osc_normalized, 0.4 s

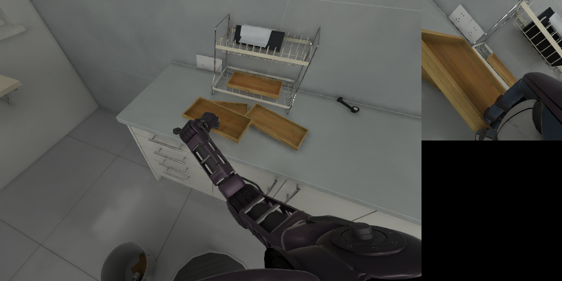R 610 -154 885, 24 -28 -93, 77 -53 36, 2, tips 14 29 104, 18 44 106, 4 42 104, -10 40 102, -23 40 92. Base. Head -16 52. Camera 124 -22 1438, 59 -17 -79, -27 -96 0

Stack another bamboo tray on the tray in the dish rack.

[0.001, -0.001, 0.035, -0.012, 0.007, 0.011, 1.00, 0.000, 0.000, 0.000, 0.000, 0.000, 0.000, 0.000, 0.000, 0.000, 0.000, 0.000, 0.000, 0.000, 0.000, 0.000, 0.000, 0.000, 0.000, 0.000, 0.000]
